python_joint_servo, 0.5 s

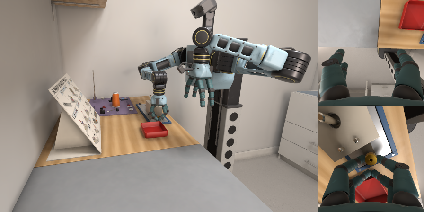R joints 70 10 -89 104 -110 92 121, 338 50 34, -1 0 -100, -88 47 1, 19, tips 19 -18 131, 19 18 131, -19 7 127, -19 -6 127. L joints 97 103 -75 138 -74 106 -54, 285 361 219, 0 0 -100, 0 -100 0, 112, tips 19 66 131, 19 -66 131, -19 -66 131, -19 66 131. Torso joints 679. Base. Camera 658 1001 406, -30 -91 -29, -95 31 2
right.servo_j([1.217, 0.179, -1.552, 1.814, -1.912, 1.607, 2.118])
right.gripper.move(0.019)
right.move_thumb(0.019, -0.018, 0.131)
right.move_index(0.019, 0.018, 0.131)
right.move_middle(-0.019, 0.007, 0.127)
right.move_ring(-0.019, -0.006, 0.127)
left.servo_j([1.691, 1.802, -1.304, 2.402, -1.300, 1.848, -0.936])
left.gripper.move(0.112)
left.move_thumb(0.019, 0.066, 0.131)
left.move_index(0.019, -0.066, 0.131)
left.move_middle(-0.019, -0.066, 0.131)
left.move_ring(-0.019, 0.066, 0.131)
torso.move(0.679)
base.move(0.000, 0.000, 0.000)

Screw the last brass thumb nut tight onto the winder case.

right.servo_j([1.301, 0.173, -1.637, 1.865, -1.854, 1.542, 1.223])
right.gripper.move(0.028)
right.move_thumb(0.019, -0.022, 0.131)
right.move_index(0.019, 0.022, 0.131)
right.move_middle(-0.019, 0.018, 0.130)
right.move_ring(-0.019, -0.017, 0.130)
